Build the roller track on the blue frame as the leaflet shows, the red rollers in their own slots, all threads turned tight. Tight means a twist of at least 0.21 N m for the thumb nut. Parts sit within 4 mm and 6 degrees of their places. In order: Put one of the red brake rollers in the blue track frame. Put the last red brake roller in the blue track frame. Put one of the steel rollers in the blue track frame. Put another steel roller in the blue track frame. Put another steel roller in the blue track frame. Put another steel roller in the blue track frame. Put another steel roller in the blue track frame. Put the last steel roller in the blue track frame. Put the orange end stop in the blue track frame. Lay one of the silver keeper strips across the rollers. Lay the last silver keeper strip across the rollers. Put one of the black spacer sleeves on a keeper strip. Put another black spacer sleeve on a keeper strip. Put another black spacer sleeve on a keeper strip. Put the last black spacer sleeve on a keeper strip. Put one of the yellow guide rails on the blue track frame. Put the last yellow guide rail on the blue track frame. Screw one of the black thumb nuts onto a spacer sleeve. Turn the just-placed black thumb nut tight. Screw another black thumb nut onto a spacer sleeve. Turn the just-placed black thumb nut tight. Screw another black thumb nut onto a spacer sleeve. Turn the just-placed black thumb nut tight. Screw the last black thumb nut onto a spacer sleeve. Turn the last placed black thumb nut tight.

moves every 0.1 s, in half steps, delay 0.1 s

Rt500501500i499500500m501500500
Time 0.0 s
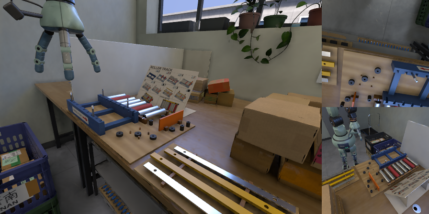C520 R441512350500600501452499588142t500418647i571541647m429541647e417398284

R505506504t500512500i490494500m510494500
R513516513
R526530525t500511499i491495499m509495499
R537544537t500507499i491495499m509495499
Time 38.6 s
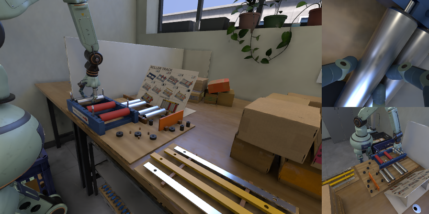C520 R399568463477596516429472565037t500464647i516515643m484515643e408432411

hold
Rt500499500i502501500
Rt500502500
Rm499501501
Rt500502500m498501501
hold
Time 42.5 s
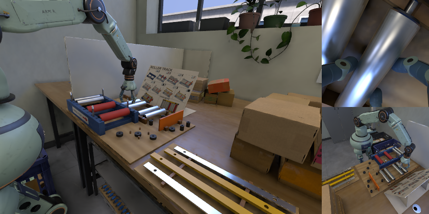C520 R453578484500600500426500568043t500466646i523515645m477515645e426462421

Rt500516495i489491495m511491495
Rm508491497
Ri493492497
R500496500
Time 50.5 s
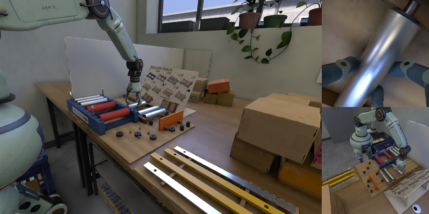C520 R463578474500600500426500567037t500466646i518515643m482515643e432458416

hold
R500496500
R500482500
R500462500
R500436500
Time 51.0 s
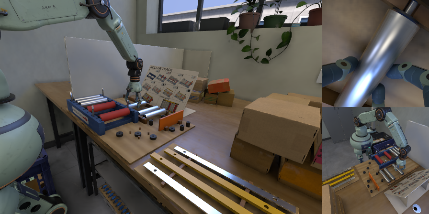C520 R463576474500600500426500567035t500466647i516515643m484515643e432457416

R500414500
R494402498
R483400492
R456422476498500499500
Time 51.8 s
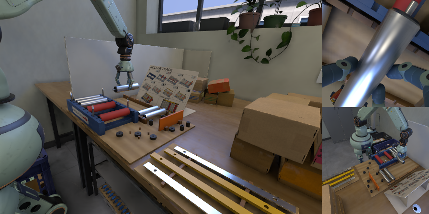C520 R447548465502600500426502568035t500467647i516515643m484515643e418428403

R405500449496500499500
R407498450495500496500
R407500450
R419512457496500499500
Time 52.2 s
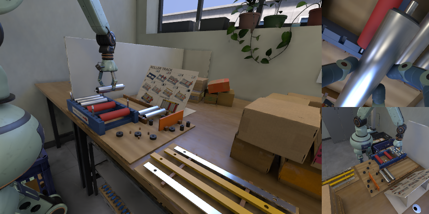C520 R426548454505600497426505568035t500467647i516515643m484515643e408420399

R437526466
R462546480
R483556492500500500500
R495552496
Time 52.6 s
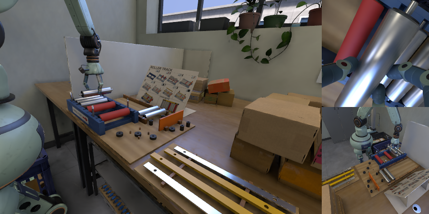C520 R414555448505600496427507568035t500467647i516515643m484515643e405423402

R500536500
R500518500
hold
hold
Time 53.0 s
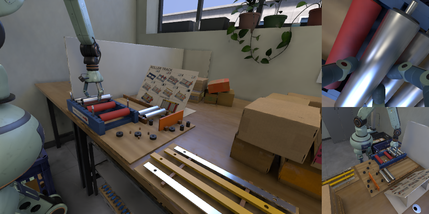C520 R414562448505600496427507567035t500467647i516515643m484515643e406426405

hold
R502506501495500503500
R502512501491500508500
R503512502492500507500
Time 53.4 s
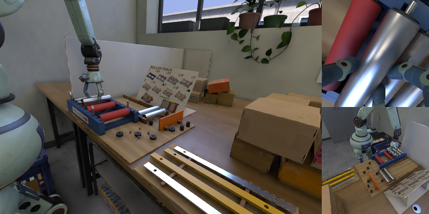C520 R414564448502600492426507567035t500467647i516515643m484515643e407428407

R506508505
R505506504502500497500
R502502501507500495500
R497500498
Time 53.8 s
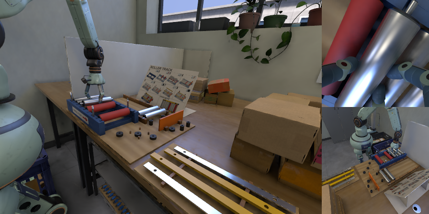C520 R415565448503600493426507567035t500467647i516515643m484515643e407429408

R497502498502500497500i494493497m506493497
R497500498t500512497i498495499m501495499
R498498499t500504499i507500502m493500502
Rt500499500i513504503m487504503
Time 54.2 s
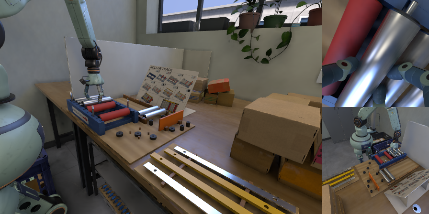C520 R414565448504600494426507567037t500467647i516516644m484516644e407428408

Rt500498500i514504503m486504503
Ri513503502m486503502
Ri510501502m489502502
Ri508501501m491503501
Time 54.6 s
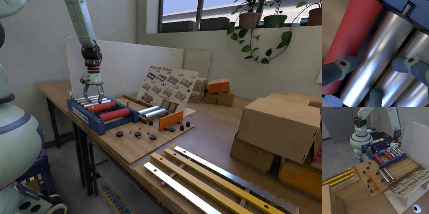C520 R415565448504600494426507567053t500465647i530517647m470516646e407428408

hold
Ri503502500
Rm497504501
Ri500502500m498504501
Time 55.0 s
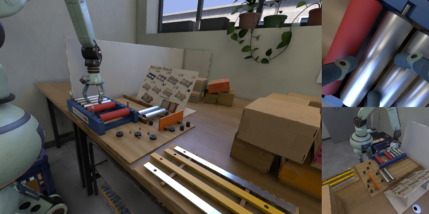C520 R415565448504600494427507567058t500465647i534517647m466516646e407428408

Rm499504501
Ri498503500
R499498502m500505501
R499484502i497503500m501505501
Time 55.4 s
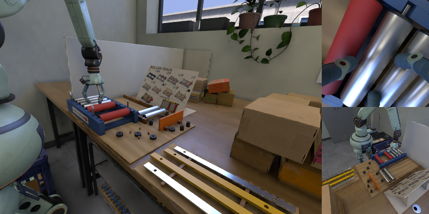C520 R415565448504600494427507567058t500465647i534518647m466517647e407428407

R498466503i497502500
R498440503i498499500m502501500
R508424503t500499500m501498500
R545442504502500501500m501497499
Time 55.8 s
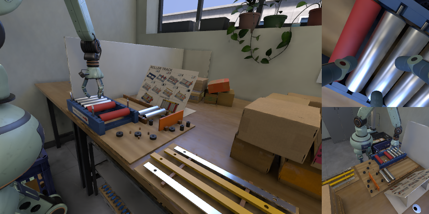C520 R415553448505600495426507567057t500465647i531519647m468520647e405421401

R583472507i500499500
R604492510500500503500
R608500508500500503500
R606502507503500502500
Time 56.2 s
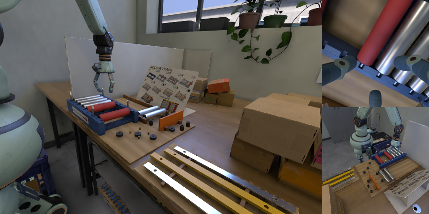C520 R436549450502600496426505568056t500464647i531518647m469518647e415422398

R606500507
R608500508503500500500
R608500508503500500500
R607500510503500500500
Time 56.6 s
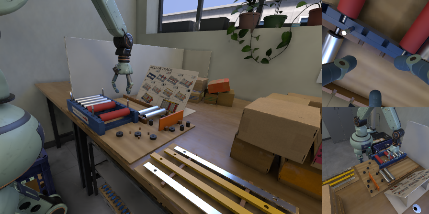C520 R459549452501600498426502567056t500464647i531518647m469518647e426428398

R607504510503500500500
R601518508504500501500
R589536506
R562556505
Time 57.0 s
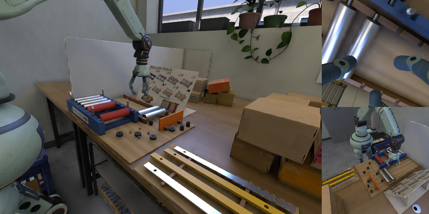C520 R481553453500600500426500568056t500464647i531518647m469518647e438438400

R533568503
R514562501
R503542500
R497520500
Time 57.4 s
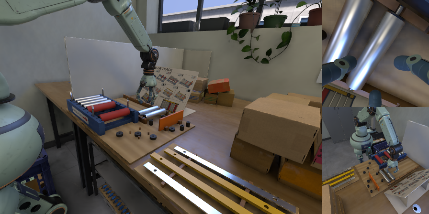C520 R486565454500600500426500568056t500464647i531518647m469518647e442446403

R497506500
hold
hold
R500514500
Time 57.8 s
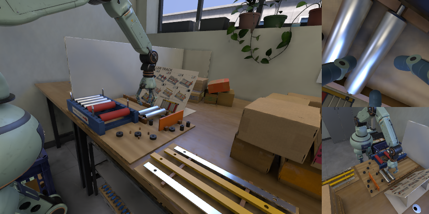C520 R485566454501600500426501568056t500464647i531518647m469518647e442447403

R500528500
R500538500
R500540500502500501500
R500536500
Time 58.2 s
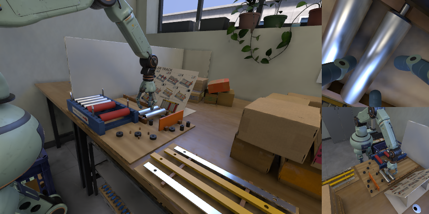C520 R485574454500600500426500568056t500464647i531518647m469518647e444452405

R500528500t500507500i495497500m505497500
R499516502500500500500t500502500i498499500m502499500
R498506503t500507498i492495498m508496498
Rt500512496i487492495m512492495
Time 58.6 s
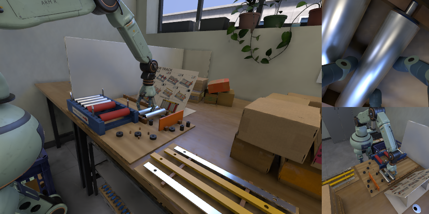C520 R485578454500600500426500568051t500466647i528517647m472517646e445455406

Rt500516494i483489493m516490493
Ri488490494m512491495
Rt500519494i492490496m509490497
Rt500517495i495489497m505490498
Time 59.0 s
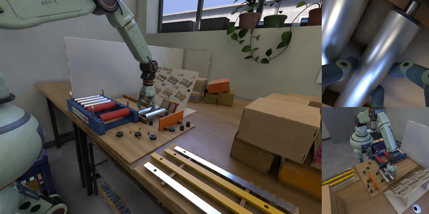C520 R485578454500600500426500568038t500467646i519515644m481515644e445455406

Ri496489497m504489498
R500496500i496488497m503488497
R500482500
R500462500i497487497m503488497
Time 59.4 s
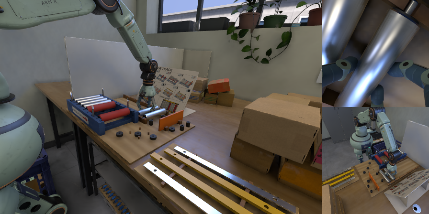C520 R485576454500600500426500568038t500466647i519514644m481514644e444454406

R500436500
R498412499t500518494i498487497m502488497
R492398497
R481398492500500503500i498488497m500487497
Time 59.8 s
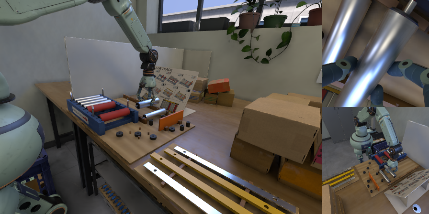C520 R484559454500600501426500568039t500466647i520513645m481514644e440442401

R452424480503500505500
R423454468507500511500i499487497
R407478460509500512500i490492495m510493495
R404492458509500512500
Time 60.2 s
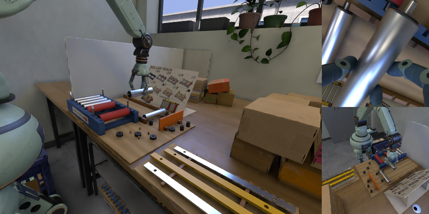C520 R470547448495600506426492567038t500465647i519513644m480513644e432427394

R402500456509500512500
R401500458510500513500
R399498457510500513500
R401500458509500512500
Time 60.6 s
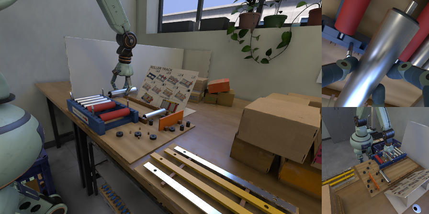C520 R448547439487598513428481566035t500466647i516515644m484515643e424418387

R411508461509500512500
R426520468507500511500
R452540480504500508500
R476556492502500504500
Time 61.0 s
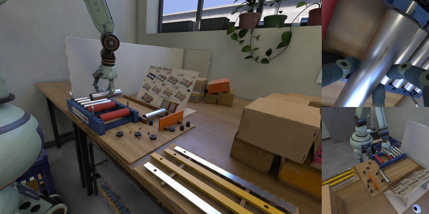C520 R432552432480596518429473565035t500466647i516515644m484515643e421416386

R494552498
R498536499
R500520497
hold
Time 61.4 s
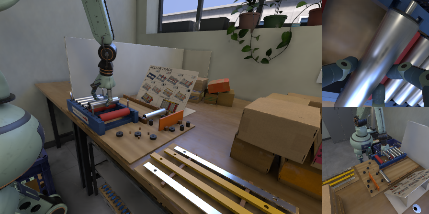C520 R431561432480596519429473565035t500466647i516515644m484515643e425421392

hold
hold
R504506501496498505500
R509514502491498508500
R510514503492500507500
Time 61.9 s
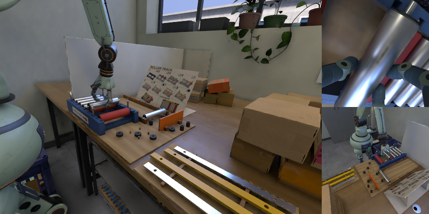C520 R431562432478596517429472565035t500466647i516515644m484515643e427423393

R508510506
R503510505502500497500
R500512500507500495500
R500512497
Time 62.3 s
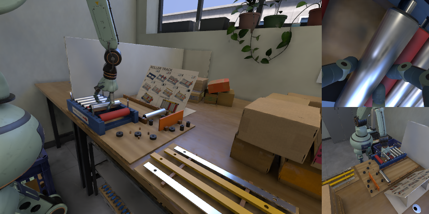C520 R432565433477596516430472566035t500466647i516514644m485515643e428425394

R498512496502500497500t500513496i495494497m503494498
Rt500504499i499498499m501498499
Rt500499500i501501500m499500500
Rt500497500i503501500m497501500
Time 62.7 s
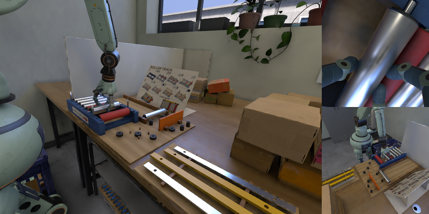C520 R432567432479596517429472565036t500465647i515515643m485515643e428426395

Rt500497499i504502500m496502500
hold
Rt500498500
Rt500502500i508502502m493501502
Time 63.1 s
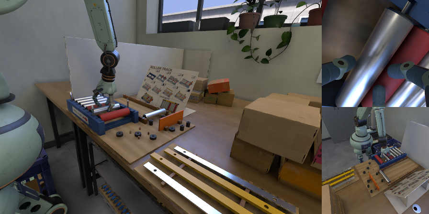C520 R432567432479596517429472565043t500462646i519517643m481517643e428426395

Rt500503500i509501502m492501503
Ri508501502m492501503
Ri507501502m493501502
R499502502m493502502
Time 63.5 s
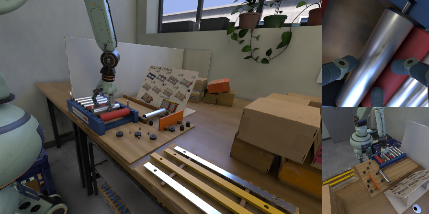C520 R432567432479596517429472565048t500464647i526517645m476516645e428426395

Ri504501501
R499500502t500501500i504502501m495503502
R501486498m495504502
R505470497
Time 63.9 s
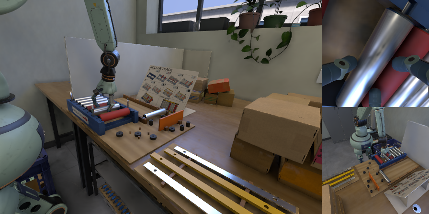C520 R432566432479596518429472565053t500464647i530517646m471516646e428425394

R509446492i499501500m499502500
R516430492t500499500i499500500m501500499
R537436501497500498500m501499499
R563454511494500495500
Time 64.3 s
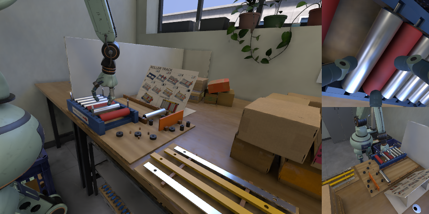C520 R435554431479596518429473565055t500465647i531518647m469519647e424417386

R582476518492500491500
R594492523492500491500i501500500
R598500524492500491500
R598502524491500488500
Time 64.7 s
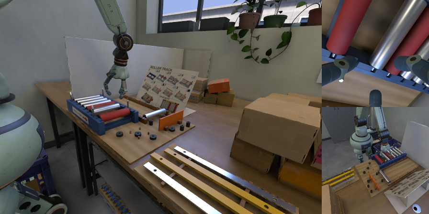C520 R454549435484598512428480566055t500464647i531518647m469518646e430421387

R597502522491500488500
R597500522491500488500
R598502524493500487500
R596506524494500488500
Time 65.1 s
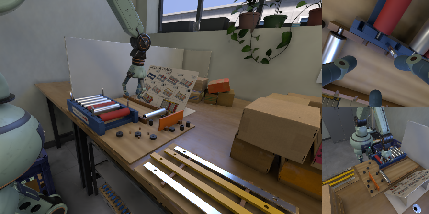C520 R476549439492600505427490567056t500464647i531518647m469518646e437429391

R587520522493500489500
R578538518495500491500
R551558512495500493500
R527566508498500496500
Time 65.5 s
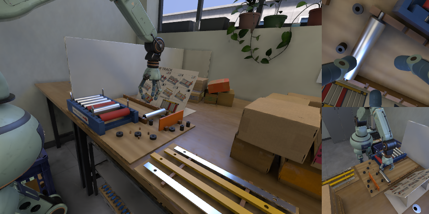C520 R492554443498600501426498568056t500464647i531518647m469518646e444439395

R509556505
R502538501
R498520499
hold
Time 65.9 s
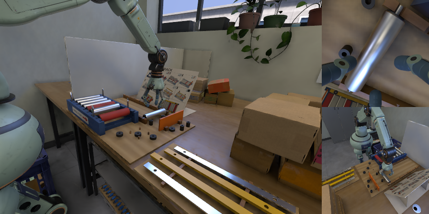C520 R496566444499600500426500568056t500464647i531518647m469518646e448448398

R500500500
hold
R500502500
R500514500
R500528500
